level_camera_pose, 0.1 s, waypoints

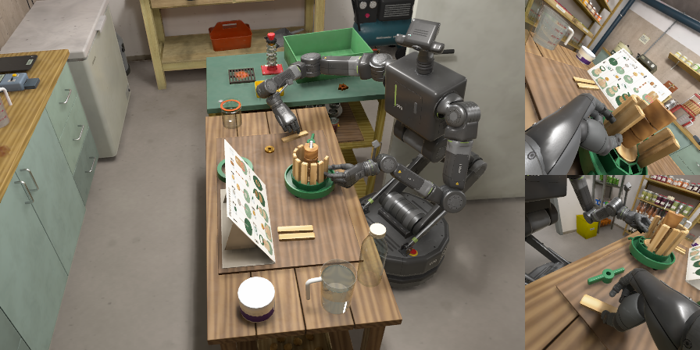R 101 1225 1711, 33 93 16, 44 0 -90, 16, tips 15 25 125, 16 70 126, 6 43 74, -10 40 66, -21 39 60. L 207 1179 1363, -89 18 41, 42 -1 91, 11, tips 15 -29 125, 16 -64 126, 6 -45 65, -10 -43 57, -21 -41 52. Base. Camera 1286, -2 66 75, 100 4 0
R525806678533593516544500410016t500500500i500500500m500500500r500500500l500500500 L552795591411518541542499591011t500500500i500500500m500500500r500500500l500500500 B500500500

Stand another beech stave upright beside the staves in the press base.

R525806678533593516544500410017l500499500 L552795591411516542542499591013t500502500i499498500
